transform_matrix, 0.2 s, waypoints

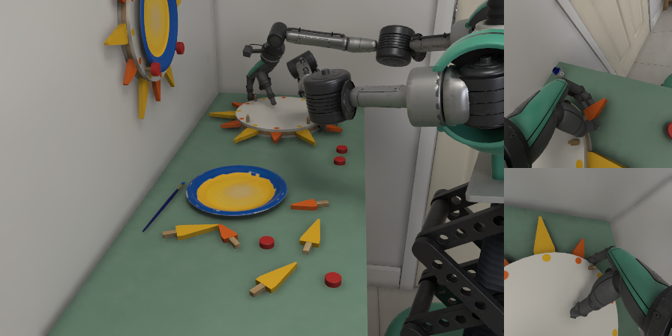R 727 -249 37, -18 7 -98, 90 -39 -19, 96, tips 15 -12 123, 22 97 127, 6 103 125, -10 40 66, -21 39 60. L 481 -188 21, -1 0 -100, 28 96 0, 26, tips 17 -24 125, 24 -65 126, 7 -66 125, -10 -40 66, -21 -39 59. Base. Camera 18 1131 603, 42 -78 -46, -89 -46 -3
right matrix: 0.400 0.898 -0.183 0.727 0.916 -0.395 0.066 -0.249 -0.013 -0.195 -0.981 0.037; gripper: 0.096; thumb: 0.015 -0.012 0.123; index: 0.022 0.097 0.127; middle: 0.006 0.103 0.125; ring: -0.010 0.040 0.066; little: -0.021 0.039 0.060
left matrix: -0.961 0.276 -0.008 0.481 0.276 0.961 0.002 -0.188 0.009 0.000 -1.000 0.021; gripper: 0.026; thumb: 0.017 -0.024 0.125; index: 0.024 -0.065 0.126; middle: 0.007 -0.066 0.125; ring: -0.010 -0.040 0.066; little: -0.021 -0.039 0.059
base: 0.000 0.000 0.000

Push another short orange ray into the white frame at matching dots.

right matrix: 0.388 0.902 -0.189 0.726 0.922 -0.383 0.064 -0.248 -0.015 -0.199 -0.980 0.036; index: 0.023 0.103 0.125; middle: 0.006 0.105 0.125; ring: -0.010 0.040 0.065
left matrix: -0.964 0.268 -0.008 0.482 0.267 0.964 0.009 -0.188 0.010 0.006 -1.000 0.021; gripper: 0.009; thumb: 0.018 -0.053 0.116; index: 0.022 -0.054 0.123; middle: 0.006 -0.056 0.121; ring: -0.010 -0.040 0.064; little: -0.021 -0.039 0.057
